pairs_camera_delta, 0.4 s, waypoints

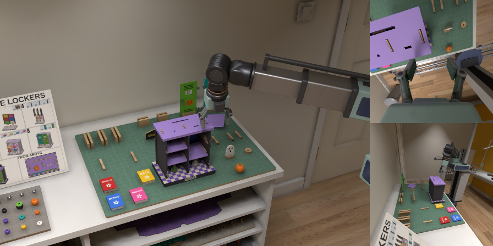R 100 -1 1530, -1 70 71, 98 -12 13, 71. Base. Camera 1095, 1 -82 -57

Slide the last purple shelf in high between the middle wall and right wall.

position x=+34 y=-68 z=+159 rotation rx=-3.3 ry=+10.7 rz=+3.3 grip=+17
